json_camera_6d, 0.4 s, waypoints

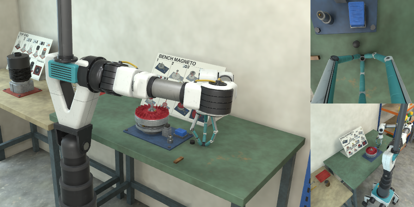R 210 170 1638, -1 93 38, 95 -11 29, 14, tips 0 -13 199, 12 7 199, -12 7 199. Base. Camera 791, 1 -92 -38
{"arm": {"position": [0.210, 0.170, 1.638], "rotation": [-0.310, -0.360, 0.880, 0.951, -0.109, 0.290], "gripper": 0.014, "thumb": [0.000, -0.013, 0.199], "index": [0.012, 0.007, 0.199], "middle": [-0.012, 0.007, 0.199]}, "base": [0.000, 0.000, 0.000]}

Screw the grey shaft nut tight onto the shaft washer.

{"arm": {"position": [0.193, 0.130, 1.632], "rotation": [-0.445, -0.342, 0.827, 0.895, -0.159, 0.416], "gripper": 0.000, "thumb": [0.000, -0.002, 0.196], "index": [0.000, 0.000, 0.194], "middle": [0.001, 0.000, 0.194]}, "base": [0.000, 0.000, 0.000]}
